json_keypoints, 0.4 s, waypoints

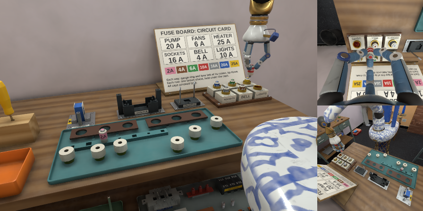R 581 -154 151, -1 1 -100, 51 86 0, 17, tips 0 -16 146, 15 9 146, -14 8 146. Base. Camera -110 384 371, 88 -21 -43, -24 -97 -4
{"arm": {"points": [582.2, -155.2, 271.1, 571.2, -169.6, 151.1, 589.9, -137.7, 151.2], "thumb": [0.0, -15.8, 146.3], "index": [14.9, 8.7, 146.3], "middle": [-14.4, 8.1, 146.1]}, "base": [0.0, 0.0, 0.000]}

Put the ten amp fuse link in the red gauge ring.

{"arm": {"points": [593.2, -208.6, 241.6, 587.3, -216.1, 121.4, 598.6, -197.0, 121.7], "thumb": [0.0, -7.3, 142.3], "index": [2.8, 1.7, 140.3], "middle": [-3.3, 2.1, 140.0]}, "base": [0.1, -0.1, 0.000]}
